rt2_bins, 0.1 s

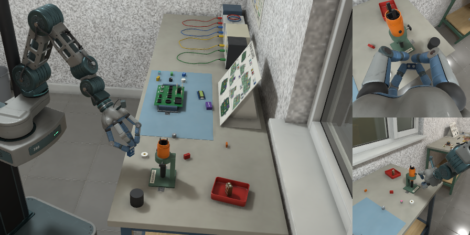R 511 133 143, 73 -14 -67, -60 -61 -52, 29, tips 0 -20 153, 13 0 150, 0 28 157, -28 0 157. Camera 1153 -872 1059, -35 76 -56, 90 44 4

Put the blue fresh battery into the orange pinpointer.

0 130 129 146 128 128 138 236 128 128 128 128 128 128 128 127 128 129 128 128
